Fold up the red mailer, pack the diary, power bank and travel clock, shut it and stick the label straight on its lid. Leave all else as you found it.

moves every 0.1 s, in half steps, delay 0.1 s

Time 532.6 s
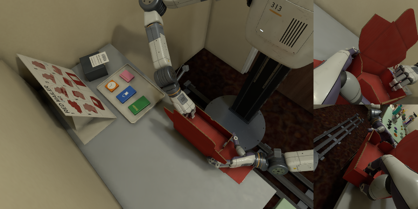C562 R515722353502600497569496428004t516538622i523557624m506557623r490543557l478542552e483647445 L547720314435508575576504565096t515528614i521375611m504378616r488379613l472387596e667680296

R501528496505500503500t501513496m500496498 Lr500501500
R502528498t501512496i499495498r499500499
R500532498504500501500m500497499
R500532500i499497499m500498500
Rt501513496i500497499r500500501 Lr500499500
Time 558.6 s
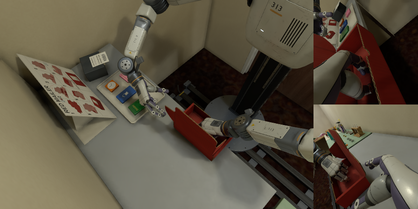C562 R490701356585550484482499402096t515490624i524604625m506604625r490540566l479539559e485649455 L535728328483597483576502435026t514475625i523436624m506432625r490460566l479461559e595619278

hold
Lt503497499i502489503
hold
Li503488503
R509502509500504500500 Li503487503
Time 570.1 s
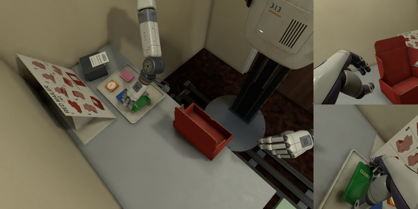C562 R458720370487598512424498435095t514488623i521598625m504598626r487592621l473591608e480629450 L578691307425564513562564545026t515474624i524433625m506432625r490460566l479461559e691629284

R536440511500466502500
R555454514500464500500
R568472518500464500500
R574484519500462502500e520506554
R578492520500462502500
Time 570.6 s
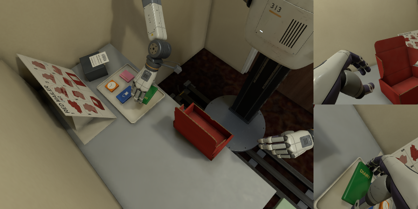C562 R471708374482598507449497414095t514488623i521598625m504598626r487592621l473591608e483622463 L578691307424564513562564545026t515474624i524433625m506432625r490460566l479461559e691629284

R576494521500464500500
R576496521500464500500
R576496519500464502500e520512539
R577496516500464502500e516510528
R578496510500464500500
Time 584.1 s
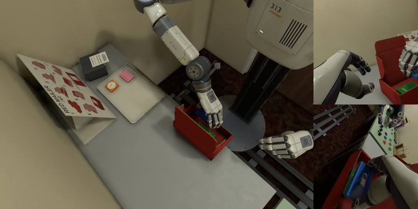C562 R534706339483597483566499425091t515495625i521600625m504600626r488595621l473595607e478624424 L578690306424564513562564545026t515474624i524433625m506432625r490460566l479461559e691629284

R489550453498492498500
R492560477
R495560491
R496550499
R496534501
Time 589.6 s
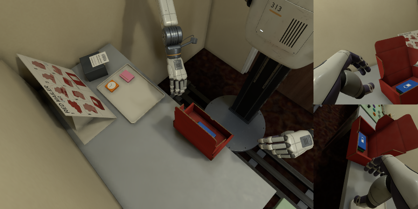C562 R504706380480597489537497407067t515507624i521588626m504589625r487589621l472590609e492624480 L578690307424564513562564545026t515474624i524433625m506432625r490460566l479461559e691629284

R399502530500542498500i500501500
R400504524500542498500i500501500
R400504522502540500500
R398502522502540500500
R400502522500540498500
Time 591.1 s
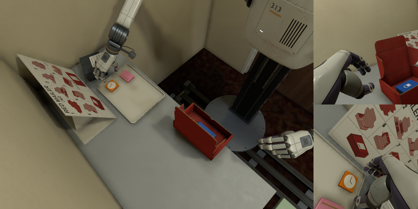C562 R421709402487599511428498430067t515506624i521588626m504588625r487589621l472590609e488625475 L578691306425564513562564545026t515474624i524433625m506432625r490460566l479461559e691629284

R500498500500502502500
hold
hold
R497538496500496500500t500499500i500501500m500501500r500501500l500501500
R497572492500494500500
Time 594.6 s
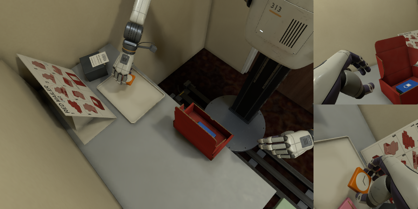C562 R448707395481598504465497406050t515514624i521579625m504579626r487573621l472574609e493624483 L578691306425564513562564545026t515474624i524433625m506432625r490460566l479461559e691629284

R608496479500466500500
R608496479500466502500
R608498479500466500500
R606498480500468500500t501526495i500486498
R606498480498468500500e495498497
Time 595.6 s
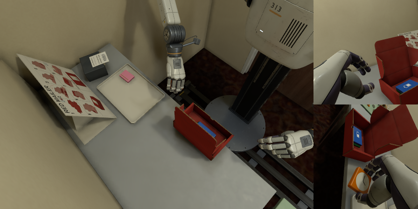C562 R505705380479597491528498404050t515514624i521579625m504579626r487572621l472574609e492624482 L578691307425564513562564545026t515474624i524433625m506432625r490460566l479461559e691629284

R575500426500468500500
R568502419500468502500e453506380
R566502415500466502500e461498366
R563500413500468502500
R565500413498476500500
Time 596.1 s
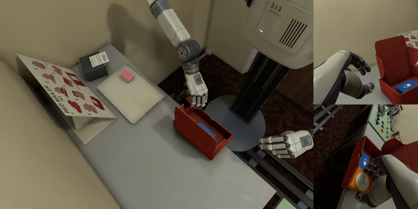C562 R525706359481597486556499417050t515514624i521579625m504579626r487572621l472574609e480626452 L578691306425564513562564545026t515474624i524433625m506432625r490460566l479461559e691629284

R561502414498482500500
R532508406500486500500
R501516405500488498500
R487540427498492498500
R487562457498494500500e512520450
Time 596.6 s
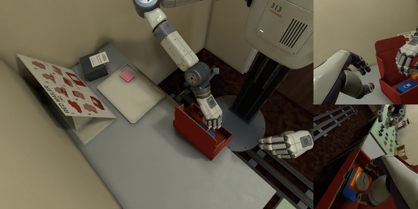C562 R534709334484597483568498427050t515514624i521579625m504579626r487572621l472574609e479627420 L578691306425564513562564545026t515474624i524433625m506432625r490460566l479461559e691629284

R492564485e510530472
R493548497e507532491
R498528500e502524502
Re500510502
hold
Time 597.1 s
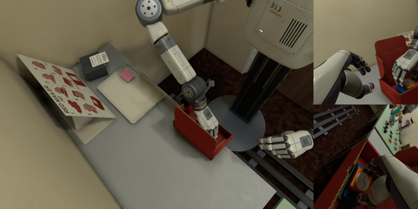C562 R532721330484597482569498428050t515514624i521579625m504579626r487572621l472574609e481633413 L578691307425564513562564545026t515474624i524433625m506432625r490460566l479461559e691629284

hold
hold
hold
R498502500
R500506500t500526495m501488497
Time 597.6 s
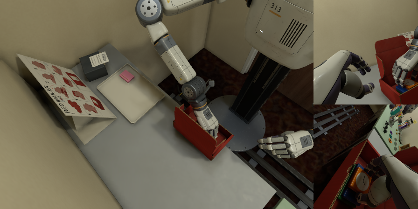C562 R532721330484597482569498428050t515514624i521579625m504579626r487572621l472574609e481633413 L578691307425564513562564545026t515474624i524433625m506432625r490460566l479461559e691629284

R500508500
R500508500
R500500500
hold
hold
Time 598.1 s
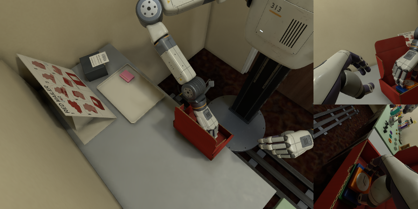C562 R532722330484597482569498428050t513514624i521578625m505579626r487572621l472574609e481634413 L578691307425564513562564545026t515474624i524433625m506432625r490460566l479461559e691629284

R500500500
hold
hold
Rt503526495i499487498 Lt504498500i500496501
Lt527486497i502477500m500486504r500501505l500500501
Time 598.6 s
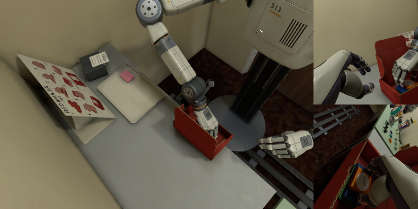C562 R532722330484597482569498428050t513514624i521578625m505579626r487572621l472574609e481634413 L578691307425564513562564545026t515474624i524433625m506432625r490460566l479461559e691629284

Lt546467485i503450491m500460503r498491535l499500516
Lt544450469i502441479m499433489r494449553l492479540
Lt519443458i501455477m498440480r493405529l483435535
Lt493453463i500475481m498460476r495414498l480421507
Lt485474480l489447488
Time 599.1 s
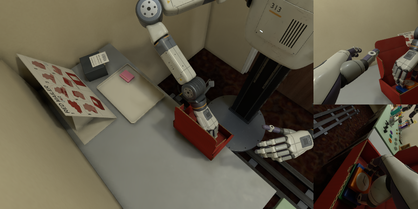C562 R532722330484597482569498428050t514514624i521579625m505579625r487572621l472574609e481634413 L578691307425564513562564545036t571413586i527364605m505359614r483387619l466417605e691629284

Lt490492496i499500500m500494494l498483489
Lt498507506i493522518m499521514r500505504l500499499
Lt496521512i490555529m499569519r502544516l503521511
Lt486534511i493578520m501597486r505586496l510557508
Lt473542502i498564506m503576457r507583458l516572477
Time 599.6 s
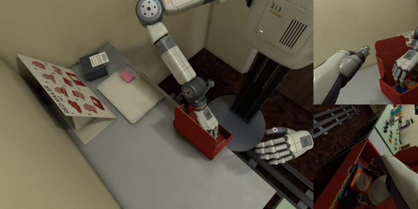C562 R532722330484597482569498428050t514514624i521579625m505579625r487572621l472574609e481634413 L578691306425564513562564545000t554411585i517398625m503402625r484394619l462398600e691629284

Lt472538496i500534498m503533458r505545447l512549459
Lt480525496i500512498l509517467
Lt491509496m500502493l503502488
Lt496503497i500502500m500500495l501500495
Rt501513499i500493500m500494499 Li501503499l500500496
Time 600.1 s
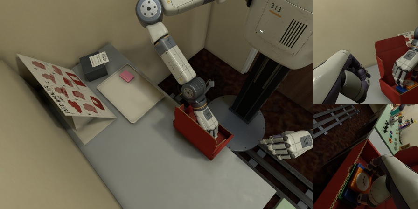C562 R532722330484597482569498428050t514514624i521579625m505579625r487572621l472574609e481634413 L578691306425564513562564545000t523454582i517448626m506457577r490460567l478462563e691629284

Rt499500500i500499500m500499500 Lt498502499i501504499m500500498
Rt500498500i500502500m500502500r500502500l500502500 Lt499501499
Rt500497500i500504500m500504500r500505500l500505500
Rt500493500i500509500m500508500r500513500l500513500
Rt501494500i500509500r500512500l500513500
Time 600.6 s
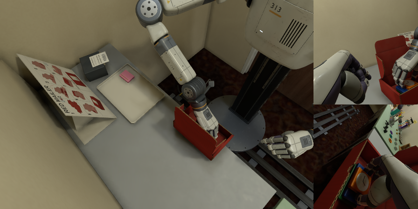C562 R532722330484597482569498428057t514511624i521582625m505582626r487576622l472578609e481634413 L578691306425564513562564545000t521456580i518452625m506457574r490460566l477461560e691629284

Rt501497500i500505500m500503500l500508500
Rt501500500i500499500
hold
Rt500501500
hold
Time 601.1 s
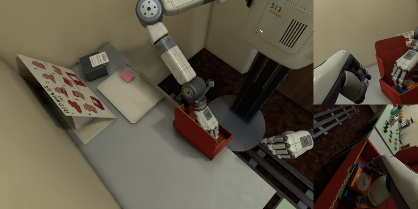C562 R532722330484597482569498428066t515506624i521587625m505587626r487586622l472589609e481634413 L578691306425564513562564545000t521456580i518452625m506457574r490460566l477461560e691629284

hold
R500482500
R502450502
R504432514 L491500509507494507500
R509434533 L474500526521484517500
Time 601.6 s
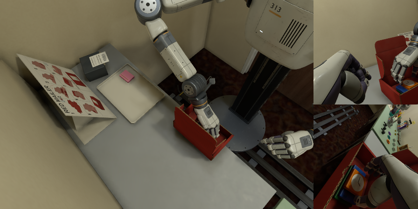C562 R532715331484597482569498428065t515507624i521587625m505587626r487586622l472589609e481630414 L578691306424564513562564546000t521456580i518452625m506457574r490460566l477461560e691629284

R510452553 L462502540532476523500
R510474567 L458502545534474525500
R509474559t500503500i500499500m499499499r500496500l501496500 L458504545534474523500
R508456537t501512500i500494500m500497499 L458504545534472525500
R508438515t500504500i500498500m500499500e498452516 L458502543534472525500
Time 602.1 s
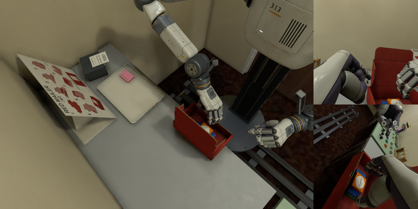C562 R535703345484597482569498428062t515509624i521586625m504586625r487584622l473586610e478624427 L567690317410542510535557574000t521456580i518452625m506457574r490460566l477461560e676649280

R509434503502506498500t500512499i500493500m500495500e501448506 L458502543535472527500
R506434497503522495500t499497500i500499500m500498500 L458502545535474527500e418606543
R501432494505542493500 L457502547534474525500e417602555
R495432491505554491500t500494500i500502500 L454500546534474525500
R492434487502556490500 L455500547534474525500e439592590
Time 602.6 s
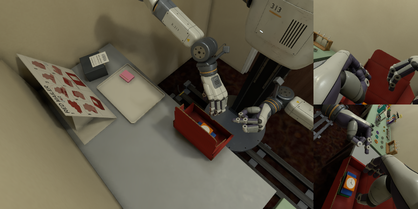C562 R536685345484598488552498414055t515513624i521581625m504583625r487583622l473585609e478615430 L556690329402518496502533594000t521456580i518452625m506457574r490460566l477461560e655678289

R489434483502558490500 L455500547534474525500e457590612
R487434482505558491500 L457500547534474525500e467582629
R482436476505558491500 L446498520527478520500e472558610
R475442467504558489500 L429496473e466522544
R467454457504558489500 L418494444e456498493
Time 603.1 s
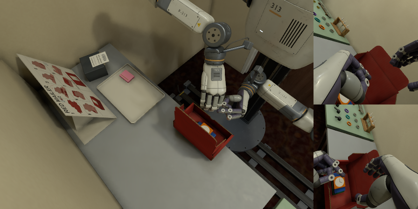C562 R533668341490599498500498400056t515512624i521582625m504583625r487583622l473585609e479609426 L542689337403501477477503597000t521456580i518452625m506457574r490460566l477461560e643700318

R459468448505558491500 L421496437e456488475
R455482444505558491500 L437496447e462488478
R453490447505558491500 L451494461e471490482
R454496450505558491500 L470496478e480494489
R454500450503558491500 L486498490
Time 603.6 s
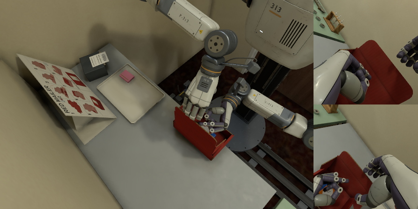C562 R521661327501600506448505415056t515512624i521582625m504583625r487583622l473585609e482603413 L525688324403501477477503597000t521456580i518452625m506457574r490460566l477461560e632699315

R456504448503544493500
R459502448501520496500
R464506449e510504472
R468516452
R478534465
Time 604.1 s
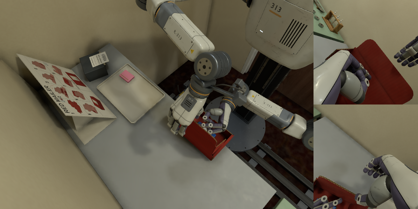C562 R511662313507600507428510431056t515512624i521582625m504583625r487583622l473585609e486604402 L524688323403501477477504597000t521456580i518452625m506457574r490460566l477461560e631698314

R491552479
R500546490
R502522498
hold
R500500502
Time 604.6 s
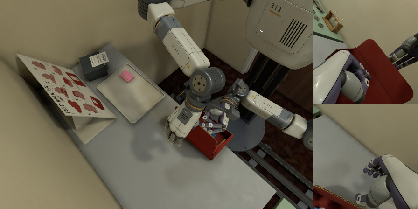C562 R509671309507600506428509431056t515512624i521582625m504583625r487583622l473585609e487610398 L524688323403501477477504597000t521456580i518452625m506457574r490460566l477461560e631698314

hold
R514500514 L500500500
R538500539e496490513
R548500547e496490513 L502502502
R538504539e497494509 L502504502
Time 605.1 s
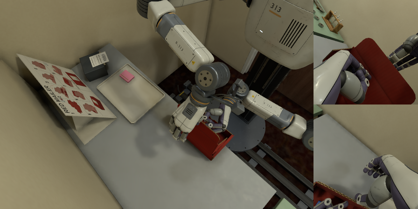C562 R514672314507600506428509431055t515512624i521582625m504583625r487583622l473585609e486609400 L524688323403501477477504597000t521456580i518453624m506457574r490460566l477461560e631698314

R526512524 L500506500
R519518519t500494501 L495508497i499497501
R517522518 L495508497i499495502
R514526514t501491501 L495508497
R512528512t501490500 L493510497
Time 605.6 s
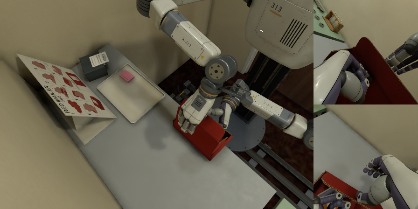C562 R520674320507600506428509431051t515517624i521582625m504583625r487583622l473585609e485609401 L525689324403501477477504597000t521456580i518458623m506457574r490460566l477461560e632698315

R507528509t500489500 L493510495i498493502
R503522504t500489500 L493508495i498492503
R502514502 Li498493502
Rt499491500 Li498492503
Rt499491500
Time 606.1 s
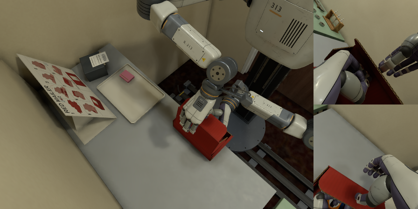C562 R521678322507600506428509431055t516513624i521582625m504583625r487583622l473585609e485612401 L524690324403501477477504597000t521456580i518457623m506457574r490460566l477461560e632698315

Rt499490500 Li498491503
Li498490503
Li497489503
Li497488504
Li498489503
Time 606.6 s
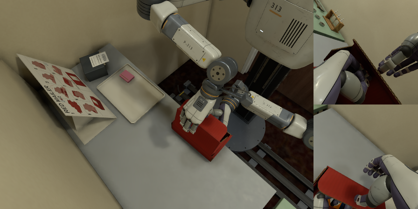C562 R522678322507600506428509431059t515509625i521582625m504583625r487583622l473585609e485612401 L524691324403501477477504597000t521456580i518454624m506457574r490460566l477461560e632698315

Rt500495499 Li497489503
Rt500494499i500499500m500499500r500499500l500499500 Li498492502
R505512505498498502500t500510500i500490500m500490500r500495500l500489500 L497506494i498491502e504506510
R514520512497496505500i500495500m500493500l500494500 L497512494i498491502e514512522
R517528516499496504500t500510500i500495500m500495500r500495500l500496500 L497518496e520516535
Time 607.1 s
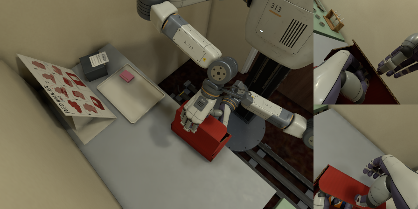C562 R523679323506600505429508430050t515512624i521576626m504577625r487580622l473578609e485612401 L524691323403501477477504597000t521456580i517449625m506457574r490460566l477461560e633699316

R512530512500498500500t500501500i500497500r500496500l500499500 L497518496e521518541
R507532507502498498500t500505499i500493499m500496499 L495520497500500502500e522518549
R500530500504498497500t501512498i500490498m500494499r500497500l500498500 L495522495i499496501e523518557
R498530498t501509499r500491500l500492500 L493520495e525518567
R498528498502500500500t501510499i500491499m500495500r500491500l500491500 L495520495i499496501e524518575
